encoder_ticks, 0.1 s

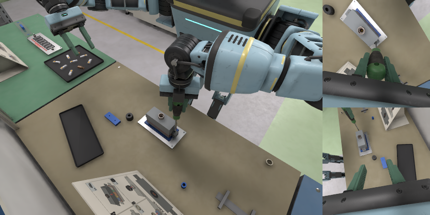R joints 106 59 -60 93 120 -88 -45, 503 -260 1167, 6 66 -75, 100 -9 1, 49. L joints 130 29 -99 111 105 -85 -67, 425 94 1052, 0 1 -100, -55 83 0, 33. Torso joints 452. Base. Camera 731 288 1504, -47 -41 -78, -65 76 -1
3259,2719,1367,3109,3411,1049,1535,49,3521,2380,921,3307,3240,1081,1285,33,452,0,0,2048

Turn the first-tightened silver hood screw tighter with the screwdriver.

3258,2719,1366,3109,3411,1050,1534,49,3497,2382,946,3305,3229,1059,1073,0,452,0,0,2048
